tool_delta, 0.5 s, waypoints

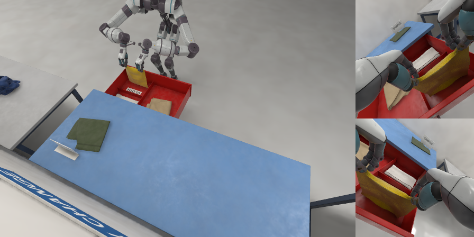R -545 1153 1397, -1 100 -3, -36 -3 -93, 0, tips 23 52 151, 31 71 154, 6 68 153. L -375 1154 1324, -1 100 -3, 53 3 85, 0, tips 23 -52 151, 31 -71 154, 6 -67 153. Base. Camera 2011, -1 84 54, 100 2 0

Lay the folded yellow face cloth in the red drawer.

R495600628512500501500t501519492i499484494m500495498 L486402627488501501500t502480492i499518493m501505498
